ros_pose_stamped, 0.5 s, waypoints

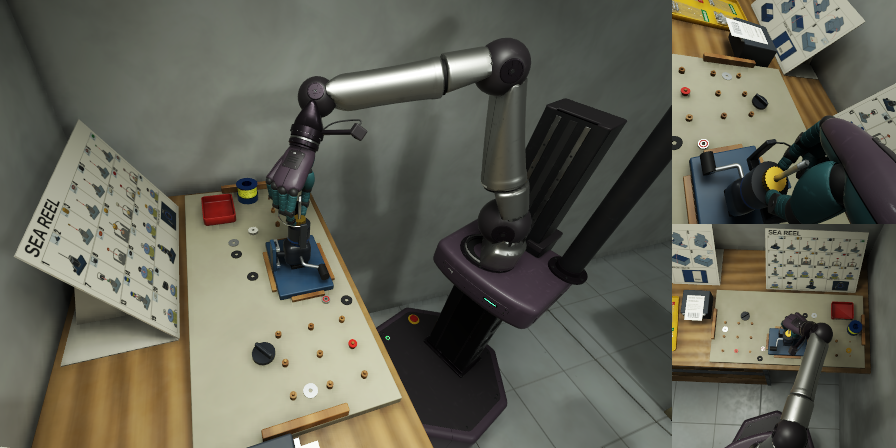R 495 -233 1030, -1 6 -100, 89 45 2, 12, tips 15 28 124, 15 66 125, 6 43 73, -10 40 66, -21 39 59. Base. Camera 809 232 1484, -52 -57 -64, -79 61 9
pose: {position: {x: 0.4954, y: -0.2329, z: 1.0299}, orientation: {x: -0.524, y: -0.851, z: -0.023, w: 0.023}}
gripper: {position: 0.0120}
thumb: {thumb_x: 0.0153, thumb_y: 0.0275, thumb_z: 0.1242}
index: {index_x: 0.0153, index_y: 0.0660, index_z: 0.1248}
middle: {middle_x: 0.0061, middle_y: 0.0432, middle_z: 0.0732}
ring: {ring_x: -0.0102, ring_y: 0.0404, ring_z: 0.0657}
little: {little_x: -0.0214, little_y: 0.0388, little_z: 0.0590}
base: {forward: 0.0000, left: 0.0000, turn_left: 0.000}

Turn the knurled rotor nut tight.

pose: {position: {x: 0.4926, y: -0.2333, z: 1.0299}, orientation: {x: -0.771, y: -0.636, z: -0.032, w: 0.016}}
gripper: {position: 0.0000}
thumb: {thumb_x: 0.0176, thumb_y: 0.0484, thumb_z: 0.1177}
index: {index_x: 0.0184, index_y: 0.0462, index_z: 0.1186}
middle: {middle_x: 0.0063, middle_y: 0.0433, middle_z: 0.0691}
ring: {ring_x: -0.0102, ring_y: 0.0405, ring_z: 0.0624}
little: {little_x: -0.0205, little_y: 0.0404, little_z: 0.0550}
base: {forward: 0.0001, left: -0.0005, turn_left: 0.000}
